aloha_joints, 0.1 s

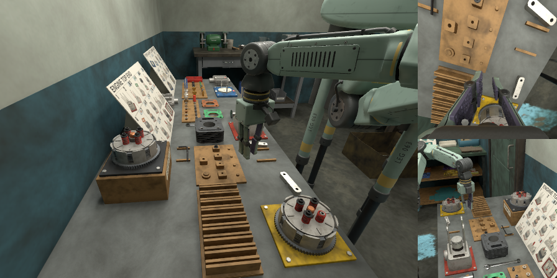R joints -44 117 73 134 -121 -83 17, 494 -162 114, 0 1 -100, -94 33 0, 20. Torso joints 595. Base. Camera 903 116 431, -58 -64 -51, -75 67 1
[-0.771, 2.043, 1.269, 2.337, -2.112, -1.457, 0.302, 0.17, 0.595, 0.000, 0.000, 0.000]

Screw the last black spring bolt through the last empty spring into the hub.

[-0.556, 1.968, 1.318, 2.291, -2.033, -1.490, -0.270, 0.17, 0.596, 0.000, 0.000, 0.000]
